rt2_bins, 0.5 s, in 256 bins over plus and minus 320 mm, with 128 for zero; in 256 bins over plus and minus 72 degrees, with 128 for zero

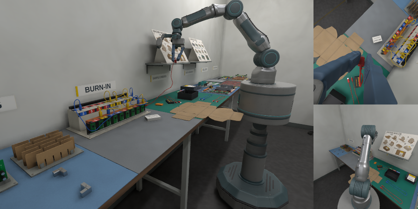R 552 396 1162, -13 37 -92, 91 41 4, 15. Base. Camera -10 1459 1177, 53 -80 -27, -83 -55 0

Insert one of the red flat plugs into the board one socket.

0 117 126 182 90 88 136 255 128 128 128
